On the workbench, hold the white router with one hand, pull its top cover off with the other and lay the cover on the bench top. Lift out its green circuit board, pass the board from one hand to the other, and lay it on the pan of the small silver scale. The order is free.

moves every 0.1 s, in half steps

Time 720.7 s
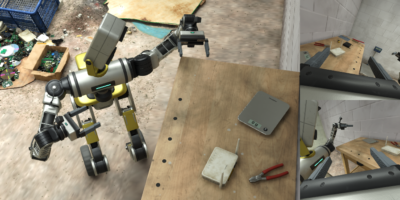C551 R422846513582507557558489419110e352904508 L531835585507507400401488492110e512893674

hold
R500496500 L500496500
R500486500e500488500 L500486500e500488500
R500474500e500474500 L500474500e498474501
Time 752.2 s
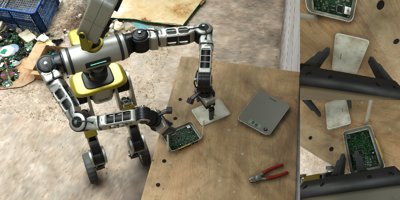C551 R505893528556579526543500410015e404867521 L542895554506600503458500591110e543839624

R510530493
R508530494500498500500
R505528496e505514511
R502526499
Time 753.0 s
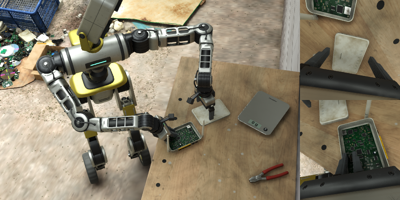C551 R506903527556579527544500410015e406871524 L542895554506600503458500591110e543839624

R499502498501500502485
hold
hold
hold
R500500500 L497498499
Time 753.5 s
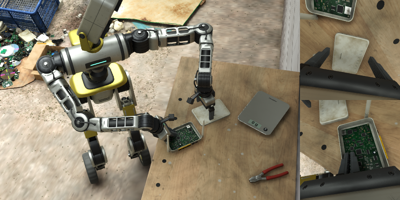C551 R506903527555579528544501410005e406871524 L542895554506600503458500591110e543839624

R500486500 L489492496497496504500
R499468503 L477484493493494510500
R495450513 L461474492490490516500
R490446525499498498500 L446468488485486520500
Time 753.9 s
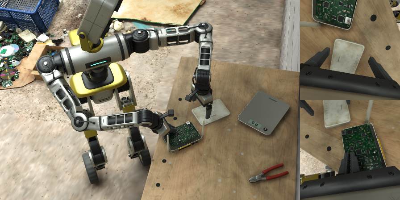C551 R506895529555579527544500410005e406869522 L536890552497600498453501588110e543839625

R481454540499490498500 L442468485484484523500
R475466551500482500500 L444472484485484525500
R477476550500474500500 L446476483483484526500
R480484542500470500500 L446482483483486526500
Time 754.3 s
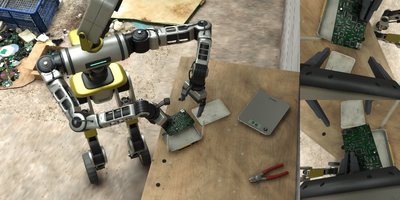C551 R501888539551579535557500418005e404868521 L524885549480597484442502581110e542838629

R485490529502474499500 L450488483485486525500
R491494518503484501500 L457492485486486522500
R497498508501492502500 L471496489490490516500
L481498493493494510500
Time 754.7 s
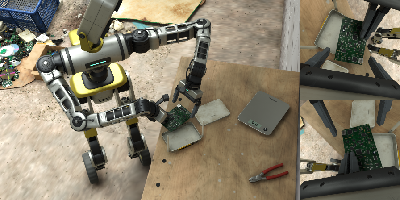C551 R499887543546579541566501425005e405867521 L516883546469591473435500576110e542838632

hold
hold
hold
hold
L499508498
